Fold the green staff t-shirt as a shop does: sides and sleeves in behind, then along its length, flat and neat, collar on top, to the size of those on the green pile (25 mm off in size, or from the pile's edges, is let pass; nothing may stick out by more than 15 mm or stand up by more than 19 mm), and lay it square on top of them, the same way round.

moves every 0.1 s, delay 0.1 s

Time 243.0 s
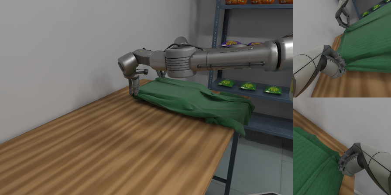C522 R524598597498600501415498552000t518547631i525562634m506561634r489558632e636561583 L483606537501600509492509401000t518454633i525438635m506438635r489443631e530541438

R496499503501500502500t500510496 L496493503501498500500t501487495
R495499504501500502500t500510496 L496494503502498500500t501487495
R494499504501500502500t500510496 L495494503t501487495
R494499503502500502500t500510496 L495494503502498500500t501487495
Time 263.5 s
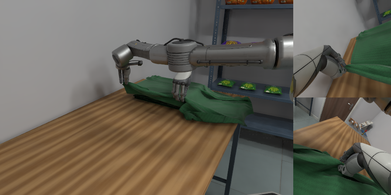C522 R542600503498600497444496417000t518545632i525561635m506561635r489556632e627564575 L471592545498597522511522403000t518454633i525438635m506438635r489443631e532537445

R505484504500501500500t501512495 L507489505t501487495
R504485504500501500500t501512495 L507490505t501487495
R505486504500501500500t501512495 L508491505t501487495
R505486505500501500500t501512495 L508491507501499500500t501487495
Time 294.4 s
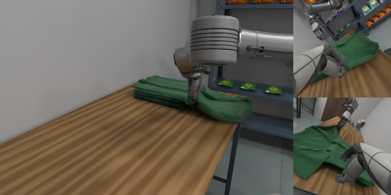C522 R584582580498600497441496419057t513515634i525587636m506588635r489588631e684546597 L555591482504600506456507411000t518452632i526438635m506439634r489444631e541517372

Lt501488495 B455500500
Lt501488495 B468500500
Lt501488495 B486500500
Lt501488495
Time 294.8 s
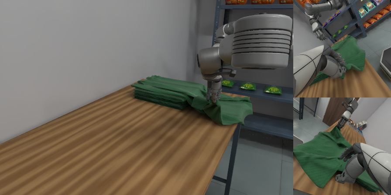C522 R601581568497600497441496419057t513515634i525587636m506588635r489588631e699547587 L572590471503600507456507411000t518452632i526438635m506439634r489444631e556517363

Lt501488495
Lt501488495
L504497497t501488495
Lt501488495
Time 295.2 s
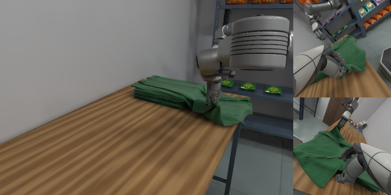C522 R600582569498600497441496419057t513515634i525587636m506588635r489588631e699547586 L571591471504600506456507411000t518452632i526438635m506439634r489444631e557517362

Lt501488495
Lt501488495
Lt501488495
Lt501488495
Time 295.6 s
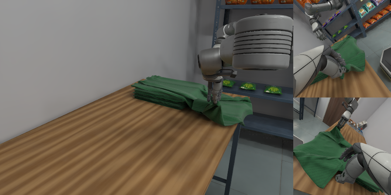C522 R600582569498600497441496419057t513515634i525587636m506588635r489588631e699546586 L571591471503600506456507411000t518452632i526438635m506439634r489444631e557517362

Lt501488495
Lt501488495
Lt501488495
L500497500t501488495
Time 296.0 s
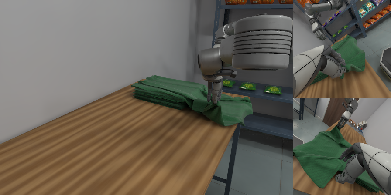C522 R600582569497600497441496419057t513515634i525587636m506588635r489588631e699546586 L571591471503600506456507411000t518452632i526438635m506439634r489444631e557517362

R501500500 L500494499t501488495
R503500501500501500500i500499500m500499500r500499500 L500488498t501488495
R504499502500502500500 L500483498t501488495
R504499502500503500500t500501500 L500479499t501488495
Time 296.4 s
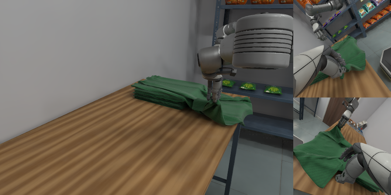C522 R601582569498600497441496420057t513515634i525587636m506588635r489588631e700546586 L571589470503600506456507411000t518452632i526438635m506439634r489444631e557516361

R504500503500503500500m500499500 L499477499t501488495
R504501503500502500500t500502500i500499500r500499500 L499478499t501488495
R504501503500502500500t500506499i500496499m500498499 L500481500t501488495
R504500502500502500500t500501500i500499500m500499500r500499500 L501485502t501488495
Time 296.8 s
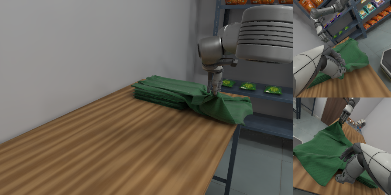C522 R602582570498600497438496422055t513515634i525586636m506586635r489587631e702546587 L570580470503600506456507411000t518452632i526438635m506439634r489444631e558512360

R503500502500503500500r500499500 L503488506t501488495
R503501502i500501500m500499500r500499500 L506489511t501488495
R503501502501502500500 L510489516t501488495
R504501502501502500500t500501500i500499500r500499500 L512490519t501488495
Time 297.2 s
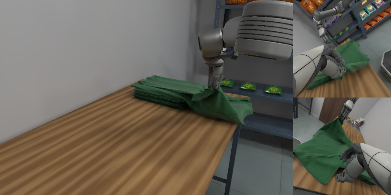C522 R603583571498600497435496424052t513517634i525585636m506585635r489586632e704547587 L571574473503600506456507411000t518452632i526438635m506439634r489444631e558510362

R504501502500502500500 L514491522t501488495
R503501501500502500500i500499500r500499500 L514493523t501488495
R502502501500502500500 L515495523t501488495
R503502501500502500500i500499500m500499500r500499500 L514496522t501488495e495500525
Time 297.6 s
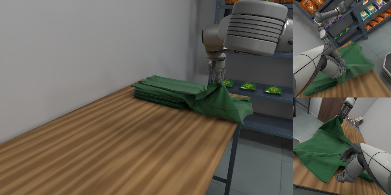C522 R604584572498600498433497426051t513517634i525584635m506585635r489585632e706547587 L576571482503600506456507411000t518452632i526438635m506439634r489444631e555510371

R503501501500502500500 L513498521t501488495e496499525
R503501500500502500500t500502499m501500500 L513499520t501488495e496500523
R502500500t500501500m500499500 L512500519t501488495
R503502500500502500500i500499500r500499500 L512503518t501488495
